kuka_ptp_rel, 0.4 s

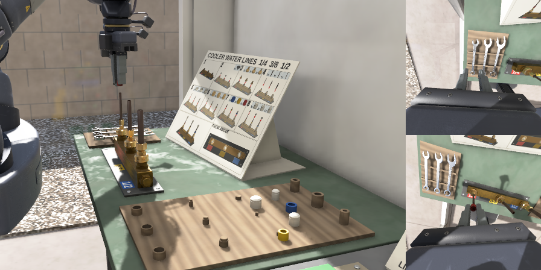R joints -52 70 13 51 -23 78 46, 380 276 985, 0 0 -100, 34 -94 0, 13. L joints 34 24 -1 89 -20 57 -25, 409 492 949, -1 0 -100, 0 -100 0, 24. Torso joints 529. Base. Camera 195 -843 1131, 34 91 -26, 94 -35 1

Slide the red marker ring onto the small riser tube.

R: PTP_REL {A1 0.24, A2 0.47, A3 -0.19, A4 1.05, A5 -0.13, A6 -1.50, A7 0.19}
R: GRIP(9.9)
